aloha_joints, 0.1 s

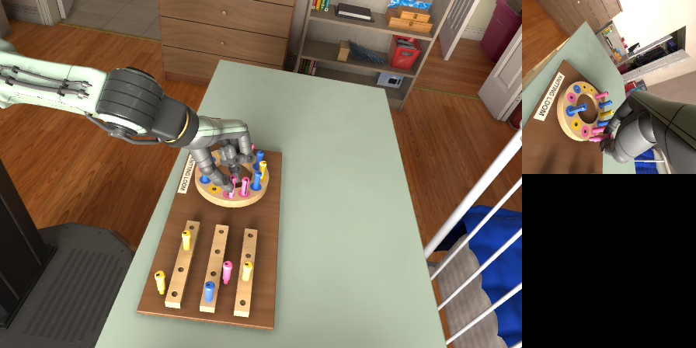R joints 16 -8 109 39 -72 -93, 521 5 92, 43 -12 -89, 40 92 7, 0, tips 20 42 148, 22 68 150, 8 54 75, -14 52 68. Torso joints 746. Camera 573 -467 582, 0 71 -70, 98 13 13
[0.276, -0.145, 1.899, 0.679, -1.258, -1.626, 0.00, 0.020, 0.042, 0.148, 0.022, 0.068, 0.150, 0.008, 0.054, 0.075, -0.014, 0.052, 0.068, 0.746]

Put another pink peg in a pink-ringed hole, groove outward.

[0.286, -0.122, 1.863, 0.747, -1.349, -1.745, 0.00, 0.020, 0.051, 0.146, 0.024, 0.058, 0.147, 0.008, 0.054, 0.075, -0.013, 0.052, 0.068, 0.746]
